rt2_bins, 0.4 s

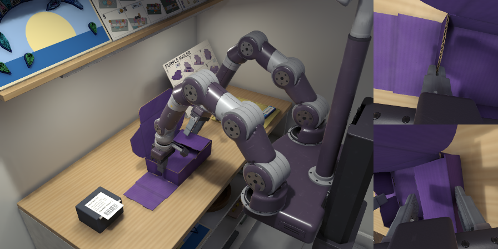R 524 -103 91, 27 49 -83, 0 -86 -51, 60. L 509 127 59, 16 0 -99, 0 -100 0, 2. Base. Camera -179 894 962, 49 -67 -56, -82 -57 -3

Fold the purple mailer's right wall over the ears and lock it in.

0 127 136 118 62 125 127 94 128 128 128 128 128 128 255 128 128 128
